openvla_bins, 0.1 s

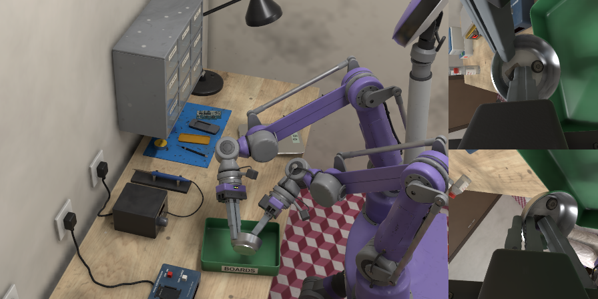R 31 231 1667, 10 95 -28, 73 12 67, 4. L 65 253 1681, -61 78 -13, 9 24 97, 0. Camera 1367, 4 -77 -64

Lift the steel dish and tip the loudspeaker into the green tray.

128 126 131 114 126 131 1 128 127 130 114 127 130 0
